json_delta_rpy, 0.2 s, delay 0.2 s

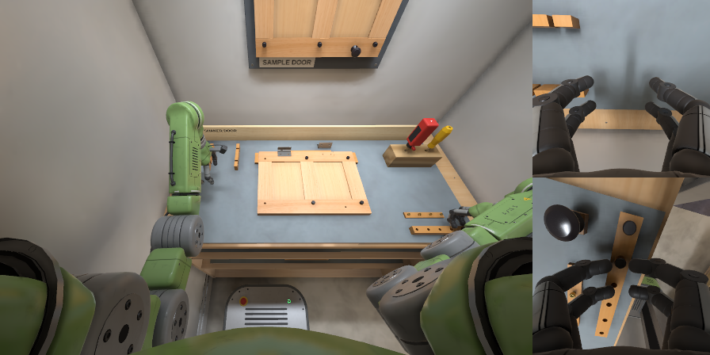R 331 -670 38, 0 0 -100, -97 -26 0, 17, tips 18 -17 131, 18 16 130, -18 17 130, -18 -16 130. L 535 215 102, 0 0 -100, -100 0 0, 69, tips 19 42 147, 18 -43 146, -18 -43 147, -18 42 146. Base. Head 0 56. Camera 104 -2 705, 56 0 -83, 0 -100 0

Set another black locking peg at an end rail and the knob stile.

{"right": {"grip": 0.11, "thumb": {"thumb_x": 0.0, "thumb_y": 3.4, "thumb_z": -0.4}, "index": {"index_x": 0.0, "index_y": -1.8, "index_z": -0.1}, "middle": {"middle_x": 0.0, "middle_y": -2.9, "middle_z": -0.1}, "ring": {"ring_x": 0.0, "ring_y": 2.1, "ring_z": 0.1}}}
